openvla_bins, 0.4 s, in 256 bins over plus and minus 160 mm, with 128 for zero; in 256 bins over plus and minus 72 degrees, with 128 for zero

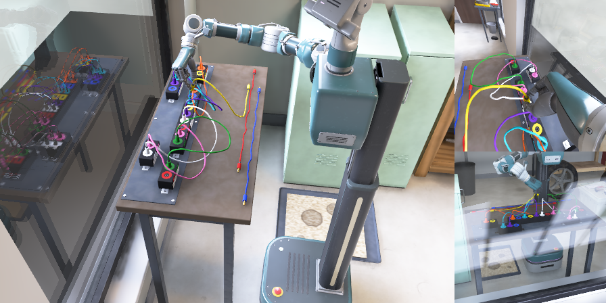R -134 -252 1607, 31 87 38, -72 47 -51, 1, tips 15 36 125, 16 59 126, 7 45 62, -10 43 55, -22 42 51. Base. Camera 1120, 0 -73 -69

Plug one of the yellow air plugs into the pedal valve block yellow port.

109 122 183 112 159 143 0 128 135 125 129 121 124 128 128 129 128 128 128 128 128 128 128 128 128
